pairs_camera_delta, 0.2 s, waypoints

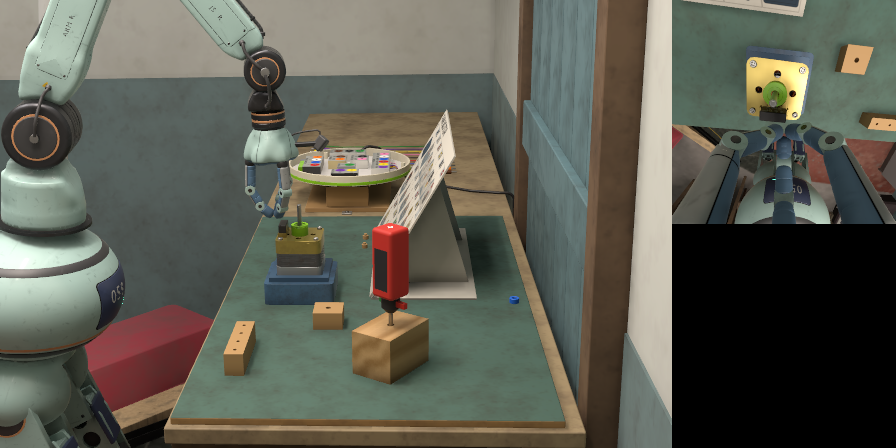R -108 -27 1849, 6 96 28, -47 28 -84, 4, tips 0 -10 146, 9 5 147, -9 5 147. Base. Camera 693, -2 -96 -29

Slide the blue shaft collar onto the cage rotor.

position x=+23 y=-1 z=-40 rotation rx=+1.4 ry=-14.2 rz=-8.9 grip=-1 thumb thumb_x=+0 thumb_y=+0 thumb_z=+0 index index_x=+0 index_y=+0 index_z=+0 middle middle_x=+0 middle_y=+0 middle_z=+0 | base forward=+0 left=-1 turn_left=+0.0
